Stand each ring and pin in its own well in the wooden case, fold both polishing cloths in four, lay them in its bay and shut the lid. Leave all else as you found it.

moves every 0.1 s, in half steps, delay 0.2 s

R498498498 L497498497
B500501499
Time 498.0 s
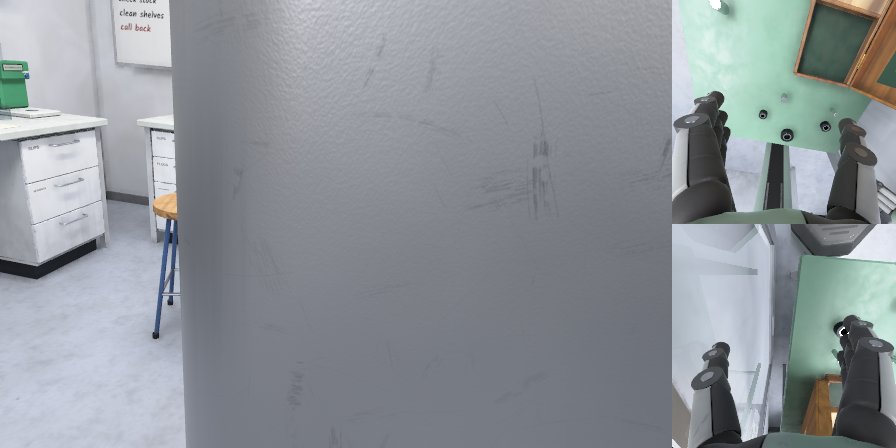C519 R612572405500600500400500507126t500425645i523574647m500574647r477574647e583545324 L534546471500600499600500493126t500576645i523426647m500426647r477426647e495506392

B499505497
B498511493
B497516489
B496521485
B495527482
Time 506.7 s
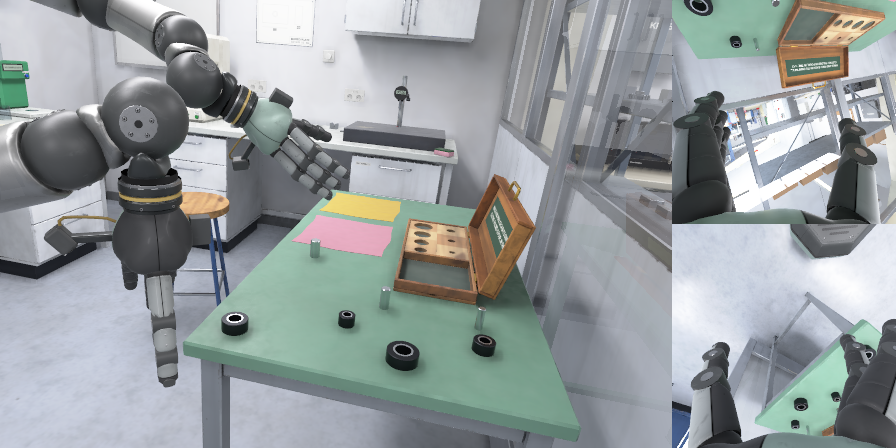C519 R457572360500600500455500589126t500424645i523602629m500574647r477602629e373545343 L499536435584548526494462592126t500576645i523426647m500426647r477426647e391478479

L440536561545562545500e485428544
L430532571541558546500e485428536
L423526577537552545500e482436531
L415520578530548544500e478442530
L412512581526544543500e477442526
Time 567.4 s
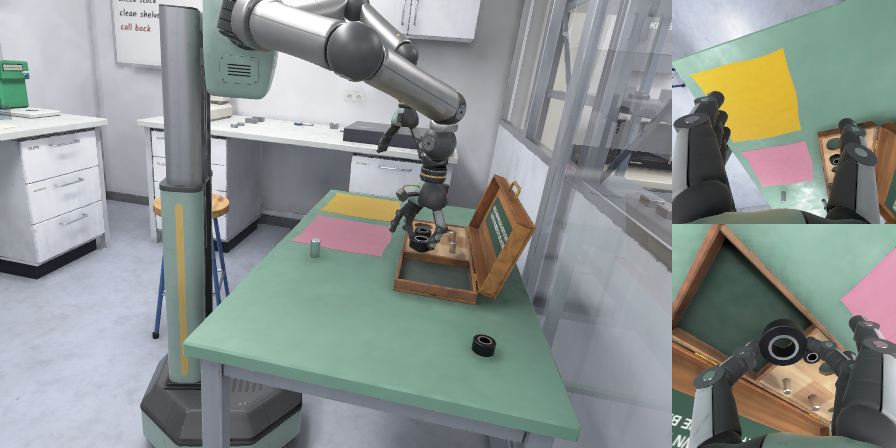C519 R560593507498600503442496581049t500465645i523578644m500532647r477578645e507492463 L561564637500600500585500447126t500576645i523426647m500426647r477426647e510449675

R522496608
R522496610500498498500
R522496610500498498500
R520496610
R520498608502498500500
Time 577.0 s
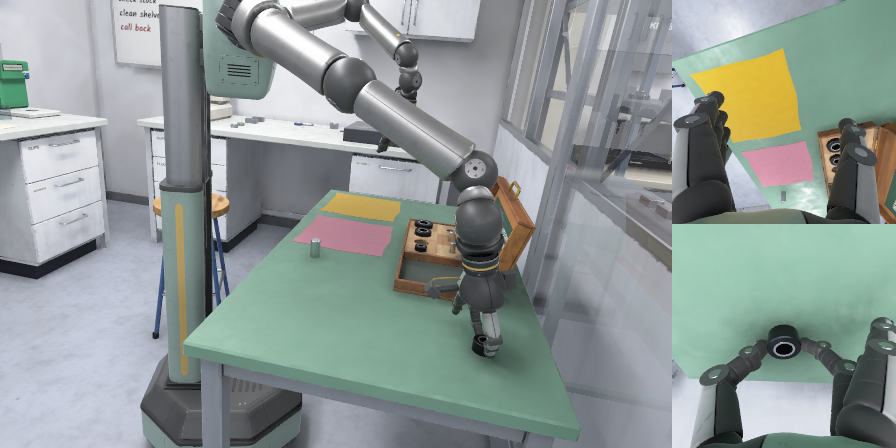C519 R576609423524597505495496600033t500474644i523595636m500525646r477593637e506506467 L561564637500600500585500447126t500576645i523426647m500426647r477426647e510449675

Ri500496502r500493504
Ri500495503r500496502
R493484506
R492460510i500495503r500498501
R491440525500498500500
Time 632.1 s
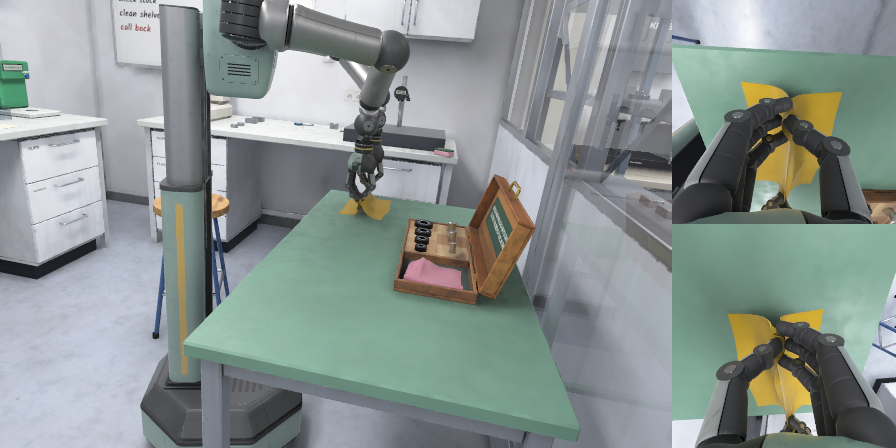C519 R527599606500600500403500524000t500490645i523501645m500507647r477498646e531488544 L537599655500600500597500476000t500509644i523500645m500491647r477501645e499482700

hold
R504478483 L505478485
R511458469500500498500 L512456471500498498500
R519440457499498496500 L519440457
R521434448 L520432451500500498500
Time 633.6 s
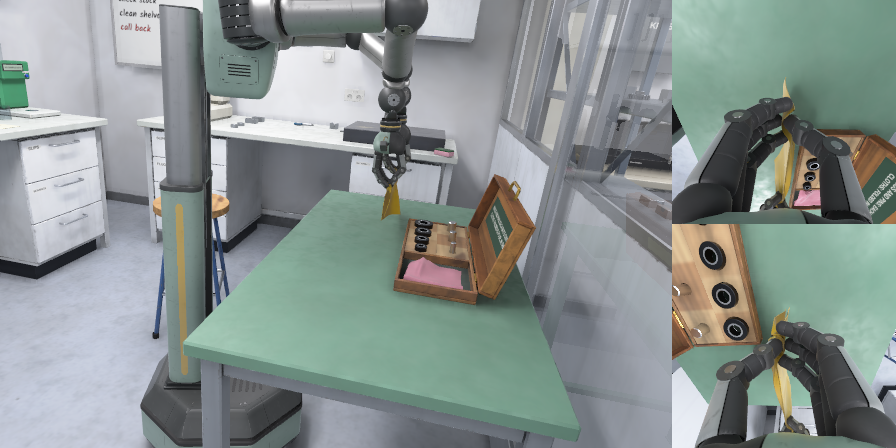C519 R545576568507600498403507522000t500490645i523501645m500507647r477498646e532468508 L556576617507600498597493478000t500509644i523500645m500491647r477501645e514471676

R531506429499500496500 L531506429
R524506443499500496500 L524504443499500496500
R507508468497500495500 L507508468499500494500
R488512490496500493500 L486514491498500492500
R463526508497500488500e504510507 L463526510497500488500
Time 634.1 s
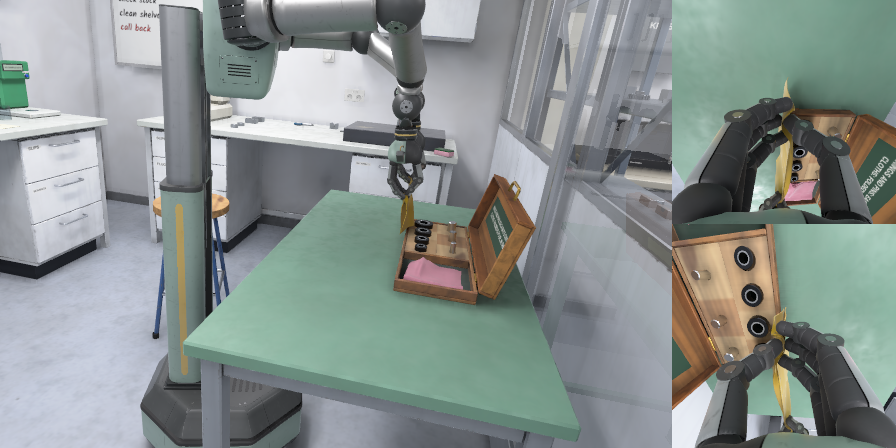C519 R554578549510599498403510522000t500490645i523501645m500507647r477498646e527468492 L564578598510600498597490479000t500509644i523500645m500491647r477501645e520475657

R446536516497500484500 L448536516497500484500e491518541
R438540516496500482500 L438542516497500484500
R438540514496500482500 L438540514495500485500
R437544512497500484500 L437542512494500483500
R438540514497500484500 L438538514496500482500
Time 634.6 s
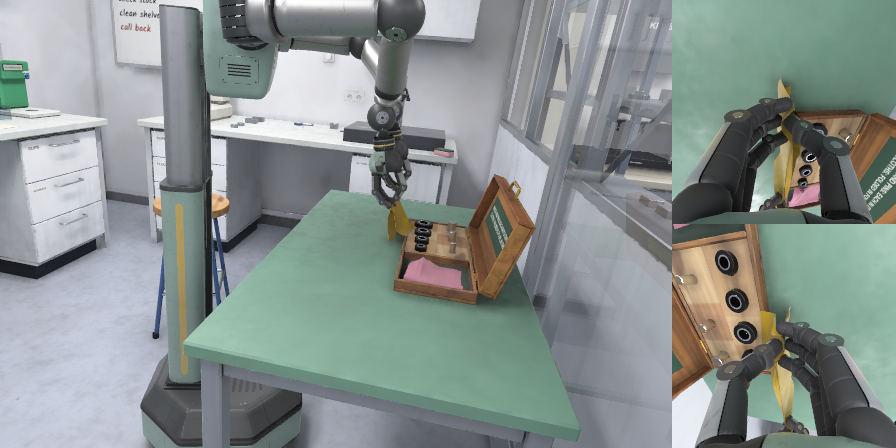C519 R543587552522597495405523521000t500490645i523501645m500507647r477498646e528472495 L553587600522598496595478479000t500509644i523500645m500491647r477501645e519479664

R434538515497500484500 L436536514497500484500
R434536515497500484500 L434536515497500484500
R434534515497500484500 L434536517497500484500
R433534513495500485500e501558604 L434536515497500484500e486536520
R432536515496502482500e493550633 L436536514497500484500e487540517
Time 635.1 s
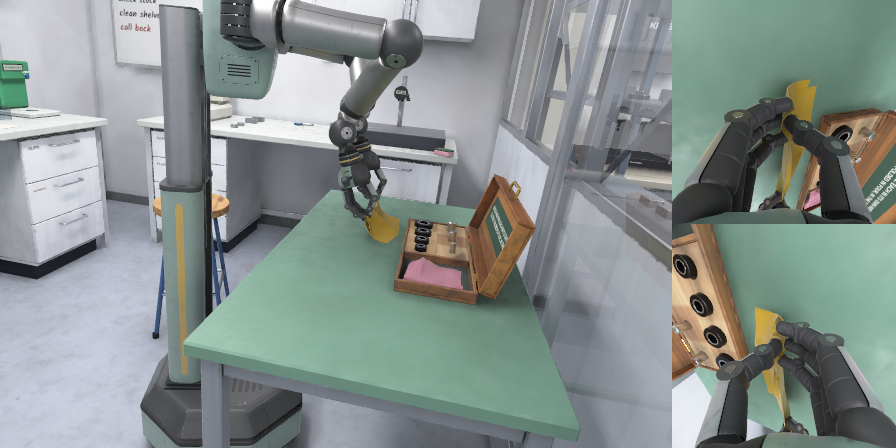C519 R526597555536593492409537520000t500490645i523501645m500507647r477497645e532485510 L537597604536593492591463480000t500509644i523500645m500491647r477501645e515488673

R436536514497502484500e481544652 L438534514497500484500e475548528
R443530513497500486500e469536638 L445530512497500486500e469554536
R457522510497500488500e467528608 L455524510497500488500e471544533
R476510503e478516556 L474510504e482522520
R489502498500502498500 L492502500
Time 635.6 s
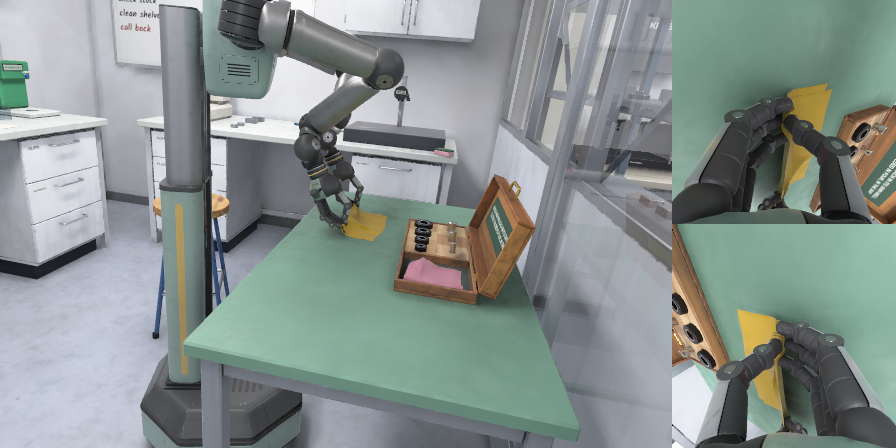C519 R511606559549587490415550518000t500490645i523501645m500507647r477497645e529498544 L521606608548587489585450481000t500509644i523500645m500491647r477501645e510501679

R499500494
hold
hold
hold
R496498501
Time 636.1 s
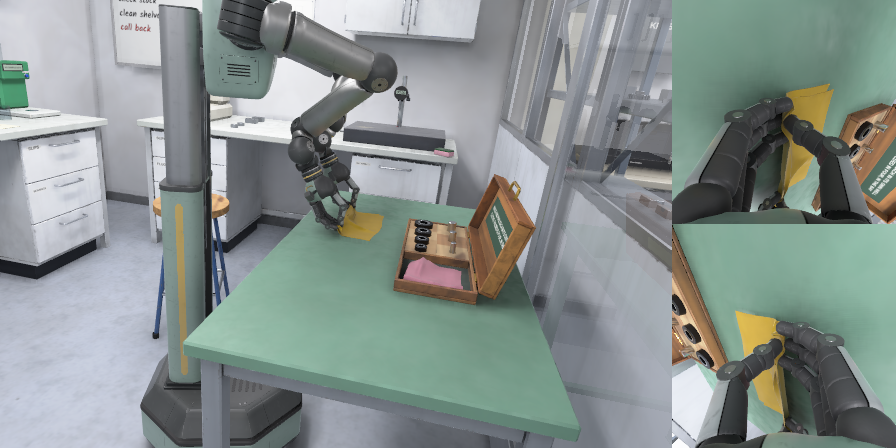C519 R509607559550586489416551518000t500490645i523501645m500507647r477497645e525500552 L520607608550586489584449481000t500509644i523500645m500491647r477501645e507504682

R496498501
R498498500
hold
hold
hold
Rt500506497i500501500m500495498r500500499e501492504 Lt500495497i500498500m500505498r500500499
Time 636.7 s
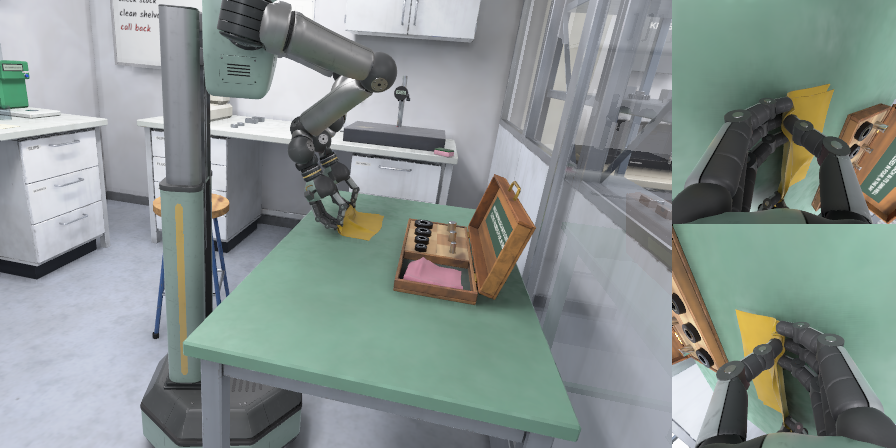C519 R509607559550586489416551518000t500490645i523501645m500507647r477497645e525500552 L520607608550586489584449482000t500509644i523500645m500491647r477501645e507504682

R498498498t500500499i500508501m500502499r500509501 Lt500501499i500491501m500499499r500492501
Rt500492500i500515502m500509500r500518502e500490508 L498498498t500509500i500484502m500492500r500484501
Rt500490501i500517502m500511500r500519502 Lt500512501i500483502m500490500r500483501
R498498498t500490501i500512501m500510500r500515501 Lt500511501r500486501
Rm500505500r500508500
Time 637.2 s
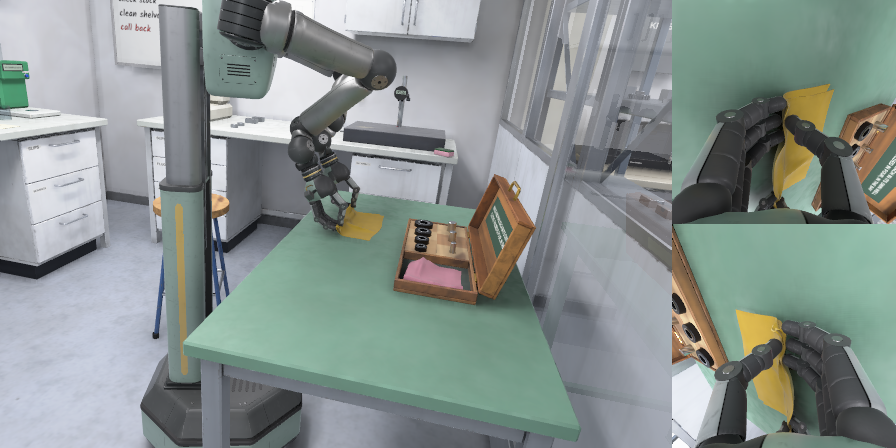C519 R509607559550586489416552518007t500487644i523510646m500512647r477508647e525499554 L520607608550586489584449482007t500512644i523490646m500488646r477492646e507504682

Rt500497500 Lt500503500
hold
L500498498
R498498498e500488508 L500496498
Re499486513
R498496498 L498496498
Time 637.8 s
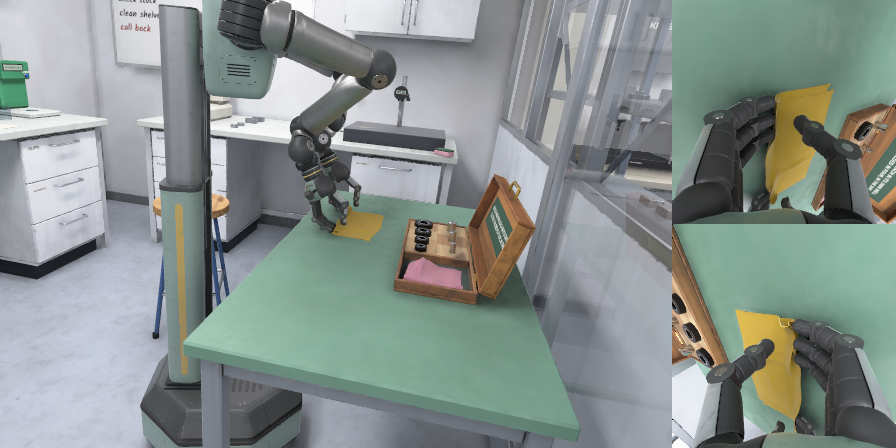C519 R509607559550586489416552518022t500479645i523519647m500519647r477519647e525499554 L520607608550586489584449482022t500521645i523481647m500481647r477481647e507504682

R492486500t500497500i500503500m500503500r500503500 L492488500t500504500i500497500m500496500r500496500
R480466504t500493500i500507500m500507500r500507500e495478524 L482470502t500507500i500493500m500493500r500493500
R479458509502504502500t500490500i500510500m500510500r500510500e492466528 L478456513500498502500t500510500i500490500m500490500r500490500
R487462515505512503500t500489500i500511500m500511500r500511500e498458517 L482446529501498506500t500509500i500491500m500491500r500491500
R496472517505520505500t500488500i500511500m500512500r500511500e503454505 L498448548501496514500
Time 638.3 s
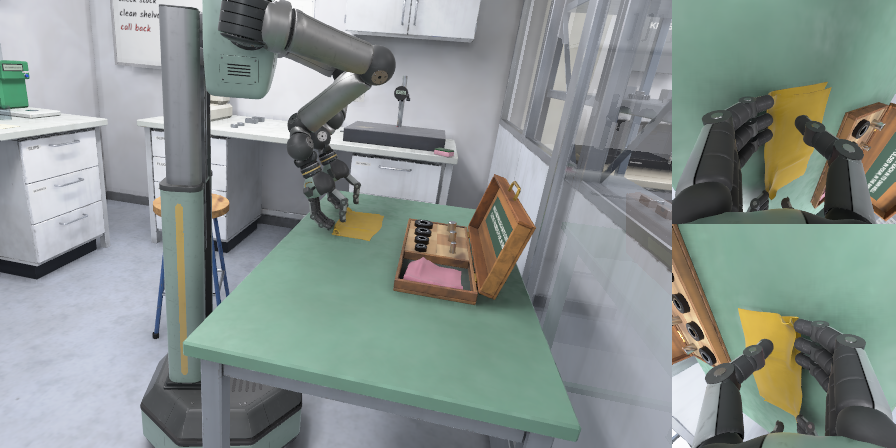C519 R507604560550586489416551519026t500477645i523521647m500521647r477521647e524495559 L518604608550586489584449482027t500523645i523478647m500478647r477478647e507503683

R503484516508528507500i500508500e509454494 L521456567503492524500t500504500i500497500
R509492512511534506500 L534464580505490530500
R513494511512534508500 L539466585505490532500r500499500
R513496513512534508500 L538466586505490530500
R515498513512534508500 L537466584505490530500
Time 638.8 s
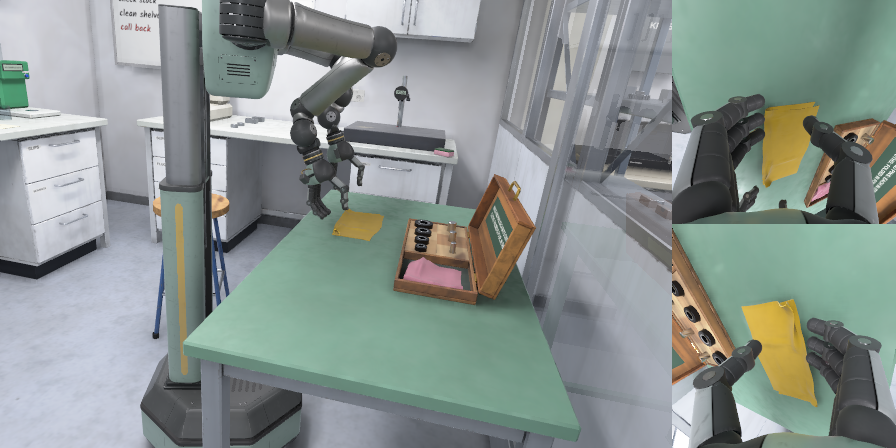C519 R507597564544589485420546539054t500464645i523535647m500535647r477535647e525485560 L520592623536593493592464485045t500532645i523470647m500469647r477470647e501491696

R515500513512534508500 L535468582505492530500
R518500515512534508500 L536470578507492529500
R518500515512534508500 L529474565505492523500
R518498515511534506500 L521480547504494518500
R518498515511534506500 L510488526502496510500
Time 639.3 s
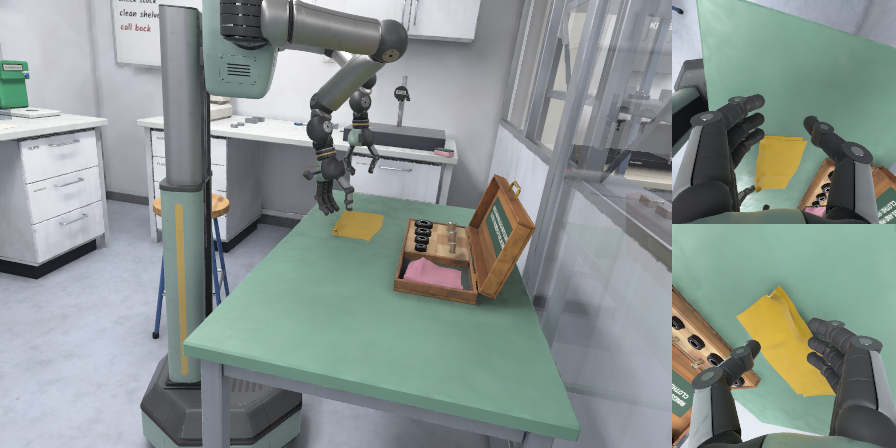C519 R511597568532593482435535567055t500463645i523535647m500536647r477535647e530482548 L530584647509600498599491493046t500532645i523469647m500469647r477469647e493479706

R516498515512534508500 L504494509
R515500513512534508500 L500496500500500500500
R515500513512534508500 L497498497
R517500513512532508500
R517500513512534508500
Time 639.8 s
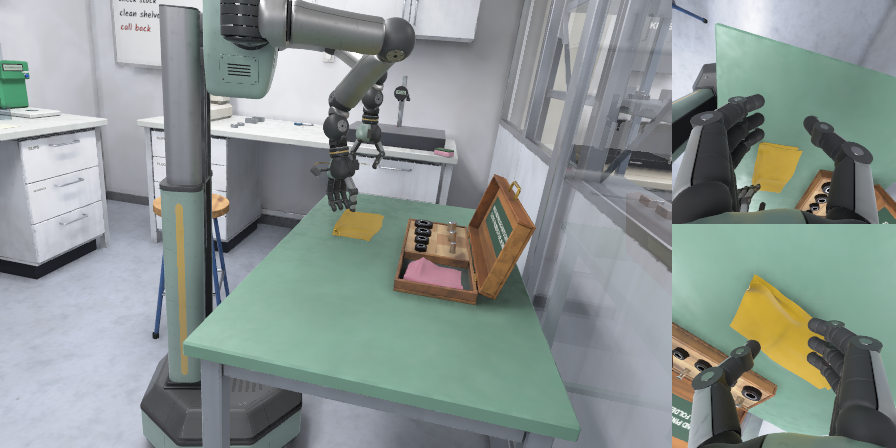C519 R516597573520597484458523588055t500463645i523535647m500536647r477535647e532481538 L533581654500600500600500496046t500533645i523469647m500469647r477469647e493477706

R517500513512534508500
R518498515511534506500
R518498515511534506500
R515500513512534508500
R515500511512532508500
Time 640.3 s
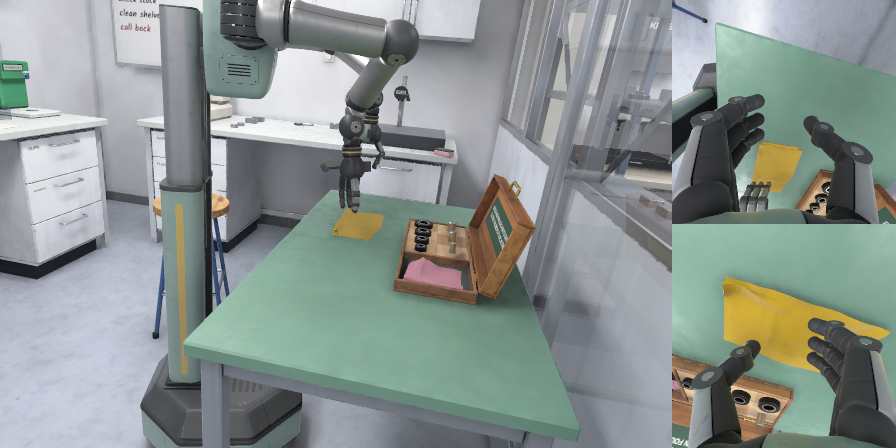C519 R521598577509599490488511599055t500463645i523535647m500536647r477535647e533483528 L533581654500600500600500496046t500533645i523469647m500469647r477469647e492477706

R515500511510530506500
R512498510508526507500
R508498508507520505500
R505500503504512501500
hold
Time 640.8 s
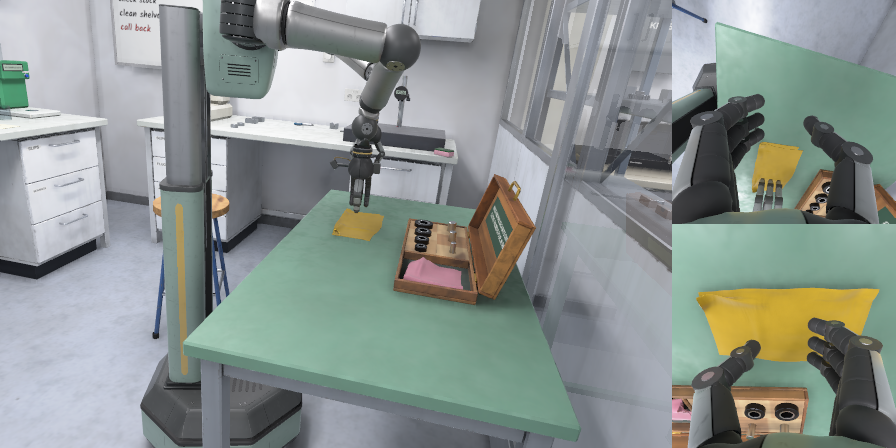C519 R525598581501600498516502599055t500463645i523535647m500536647r477535647e533486521 L533581654500600500600500496046t500533645i523469647m500469647r477469647e492477706

R498498500502502500500
R498498498
hold
R499512496500498500500
R499534494500496500500
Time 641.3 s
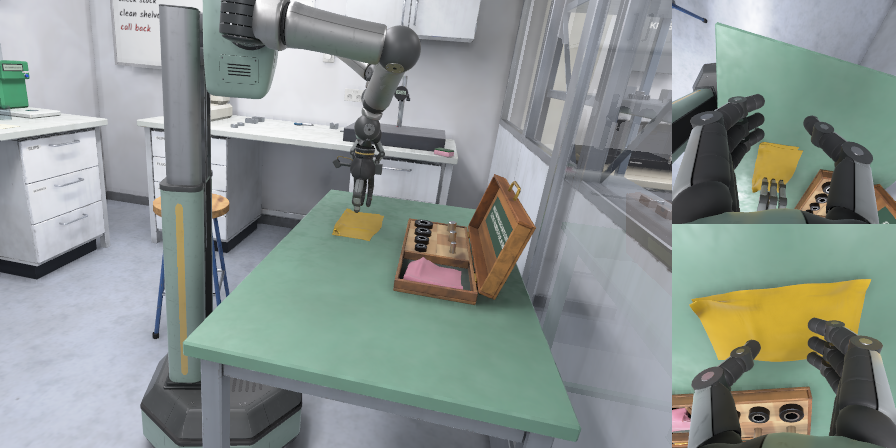C519 R526598582500600500522500597055t500463645i523535647m500536647r477535647e533487520 L533581654501600500600499496046t500533645i523469647m500469647r477469647e492477706

R498546492
R499544494500498500500
R501536496
R499530496
R497520497e499506506
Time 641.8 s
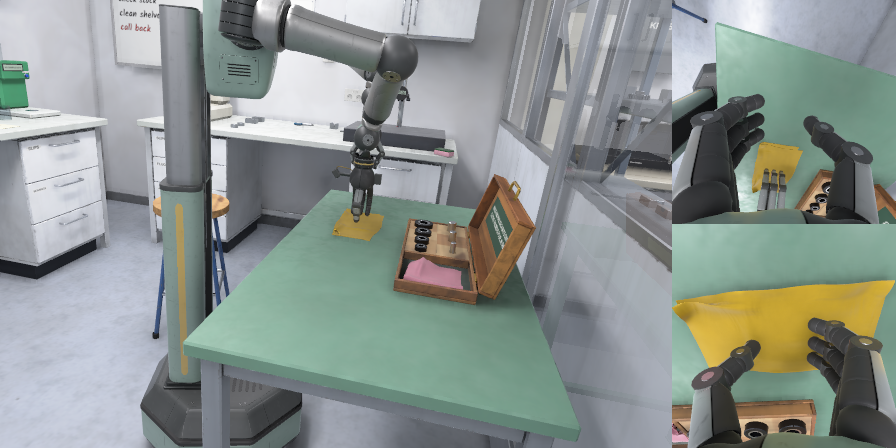C519 R526607581500600500520500598055t500463645i523535647m500536647r477535647e532493520 L533581654500600500600500496046t500533645i523469647m500469647r477469647e492477706

R497508497e501498504
Ri500501500r500501500e499506504
hold
Rr500502500
R497506497t500504500i500497500m500497500r500497500
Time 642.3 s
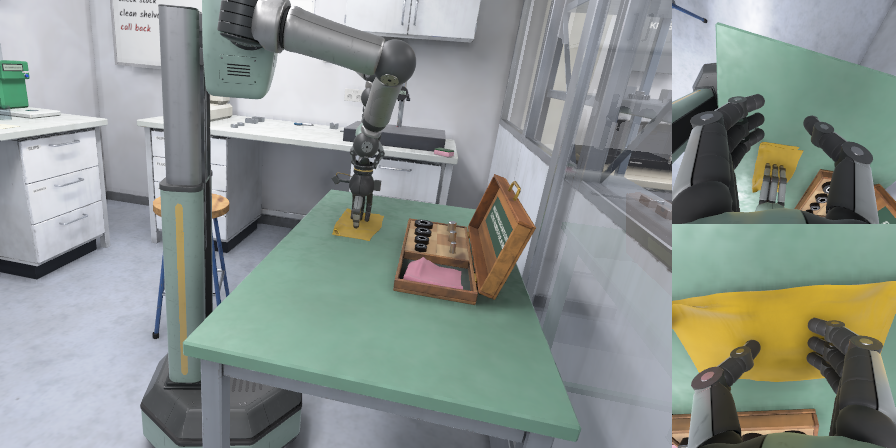C519 R526610581500600500520500598055t500463645i523535647m500536646r477535647e532495521 L533581654501600500600499496046t500533645i523469647m500469647r477469647e492477706

Rt500505500i500495500m500495500r500495500
hold
Rt500505500i500495500m500495500r500495500 L500498498
Rt500505500i500495500m500495500r500495500
Rt500505500i500495500m500495500
Rt500505500i500495500m500495500r500496500
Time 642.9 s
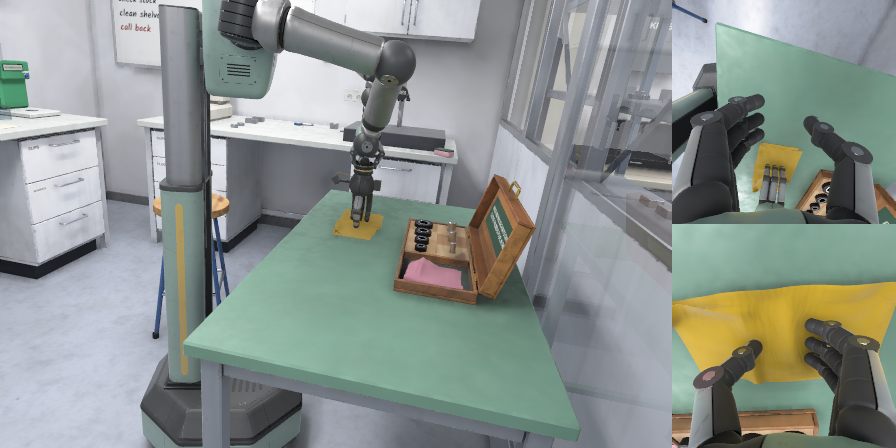C519 R526610581500600500520500598049t500465645i523531646m500532646r477531646e532495521 L533581654501600500600499496046t500533645i523469647m500469647r477469647e493477706

Rt500505500i500495500m500496500r500496500
Rt500505500i500495500m500496500r500496500
Rt500505500i500496500m500496500r500496500
Rt500505500i500496500m500496500r500496500
Rt500505500i500496500m500496500r500496500
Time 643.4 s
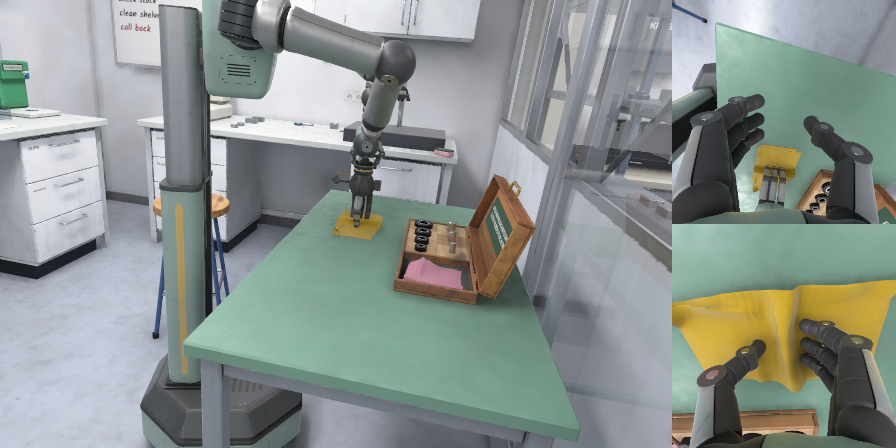C519 R526610581500600500520500598038t500470645i523525646m500526646r477526646e532495521 L533581654501600500600499496046t500533645i523469647m500469647r477469647e493477706

Rt500505500i500496500m500496500r500496500
Rt500505500i500496500m500496500r500496500
Rt500505500i500496500m500496500
Rt500505500i500496500r500496500
Rt500505500i500496500m500496500
